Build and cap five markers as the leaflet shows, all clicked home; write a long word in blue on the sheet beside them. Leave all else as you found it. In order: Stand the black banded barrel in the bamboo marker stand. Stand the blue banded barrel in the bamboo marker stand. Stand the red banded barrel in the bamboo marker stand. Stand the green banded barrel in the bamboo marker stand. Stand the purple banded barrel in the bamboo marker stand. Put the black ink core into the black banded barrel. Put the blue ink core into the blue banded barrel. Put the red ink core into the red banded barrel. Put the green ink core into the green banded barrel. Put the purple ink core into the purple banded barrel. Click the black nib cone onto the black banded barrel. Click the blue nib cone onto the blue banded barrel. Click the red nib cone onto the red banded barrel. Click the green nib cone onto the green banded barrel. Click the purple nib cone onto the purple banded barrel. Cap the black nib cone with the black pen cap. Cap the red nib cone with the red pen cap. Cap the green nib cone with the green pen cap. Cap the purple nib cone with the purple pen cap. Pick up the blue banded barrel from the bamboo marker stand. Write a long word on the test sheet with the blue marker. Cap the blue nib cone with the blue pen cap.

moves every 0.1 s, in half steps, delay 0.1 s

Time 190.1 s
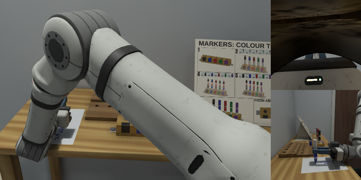C524 R439593435502492600400500503017e481523343

R505502508
R503500510
R510500502
R518500498
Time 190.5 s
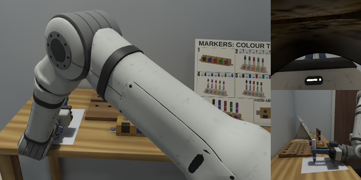C524 R440593436502492600400500503017e481523344

R516500502
R508500507
R495500509
R485500511
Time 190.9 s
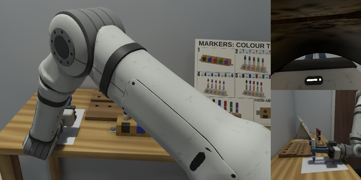C524 R442593437502492600400501502017e482522345

R482500513
R489502511
R501500498
R510500491
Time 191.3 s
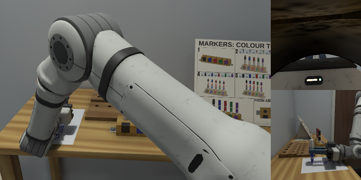C524 R440593439503492600400500503017e482524346

R517500494
R516500502
R507500509
R495500513
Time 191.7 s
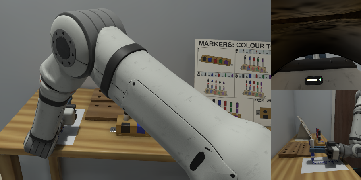C524 R443593439502492600400500502017e483523346

R488500510
R483502504
R484500496
R491500495
